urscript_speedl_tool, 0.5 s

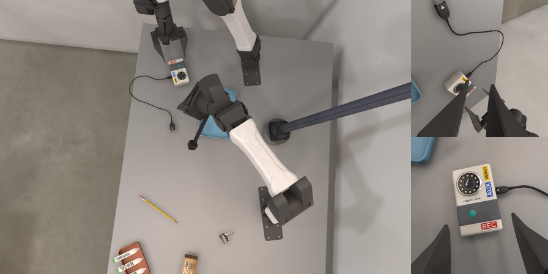R -101 931 432, 14 82 -55, -96 -2 -28, 75. L -60 827 201, -56 74 38, -68 -67 29, 26. Camera 1845, 2 99 13, 100 -2 0

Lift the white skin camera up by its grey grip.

speedl(in_tool([-0.010, -0.004, 0.031, 0.00, 0.00, 0.03]), a=5) # right
rq_move(0) # right
speedl(in_tool([0.000, 0.000, 0.000, 0.00, 0.00, 0.00]), a=5) # left
rq_move(166) # left
